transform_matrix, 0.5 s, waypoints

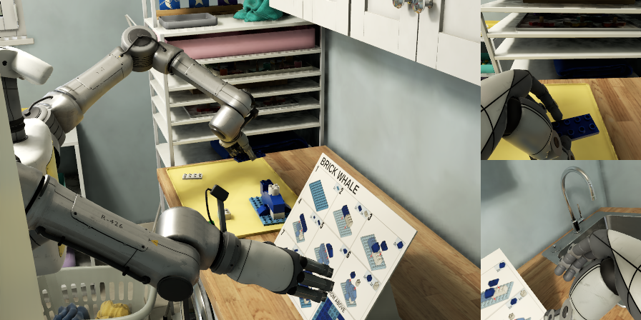R 537 -513 244, 67 47 -57, 57 -82 0, 49, tips 13 18 134, 25 83 135, 7 84 136, -11 84 131. L 683 389 102, 55 14 -82, 24 -97 0, 12, tips 16 -31 122, 18 -72 123, 7 -48 68, -11 -46 61. Base. Camera 220 -1362 796, 22 90 -36, 97 -25 -4
right matrix: 0.468 0.574 0.672 0.537 0.330 -0.819 0.470 -0.513 0.819 0.002 -0.573 0.244; gripper: 0.049; thumb: 0.013 0.018 0.134; index: 0.025 0.083 0.135; middle: 0.007 0.084 0.136; ring: -0.011 0.084 0.131
left matrix: 0.796 0.240 0.555 0.683 0.196 -0.971 0.140 0.389 0.572 -0.003 -0.820 0.102; gripper: 0.012; thumb: 0.016 -0.031 0.122; index: 0.018 -0.072 0.123; middle: 0.007 -0.048 0.068; ring: -0.011 -0.046 0.061
base: 0.000 0.000 0.000

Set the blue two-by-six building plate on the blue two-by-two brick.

right matrix: 0.468 0.574 0.672 0.537 0.330 -0.819 0.470 -0.514 0.820 0.002 -0.573 0.244; middle: 0.007 0.084 0.135; ring: -0.011 0.085 0.131
left matrix: 0.819 0.001 0.573 0.693 0.000 -1.000 0.002 0.275 0.573 -0.001 -0.819 0.101; gripper: 0.000; thumb: 0.017 -0.043 0.119; index: 0.020 -0.060 0.119
